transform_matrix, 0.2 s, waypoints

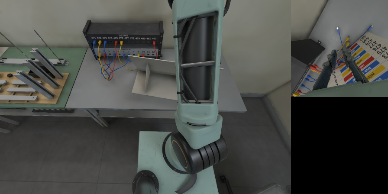R 592 -45 983, 7 -6 -100, -64 -77 0, 23. Base. Camera -14 137 1405, 49 1 -87, 3 -100 0
matrix: 0.766 -0.639 0.069 0.592 -0.636 -0.769 -0.059 -0.045 0.090 0.001 -0.996 0.983; gripper: 0.023
base: 0.000 0.000 0.000

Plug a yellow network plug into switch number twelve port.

matrix: 0.712 -0.697 0.081 0.590 -0.692 -0.717 -0.082 -0.049 0.115 0.002 -0.993 0.969
